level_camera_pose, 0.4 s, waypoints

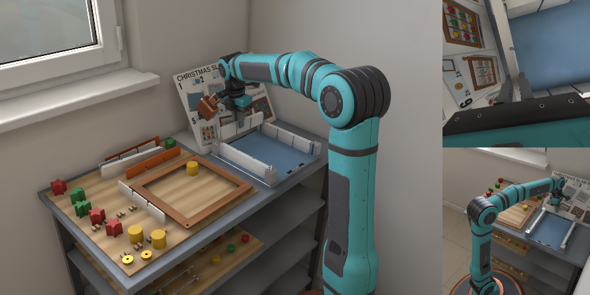R 67 652 1277, 11 99 10, 70 0 -72, 15. Camera 753, 0 51 86, 100 -1 0
R517663569511599510570500428015

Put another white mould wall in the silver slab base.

R517664569511599510570500429008
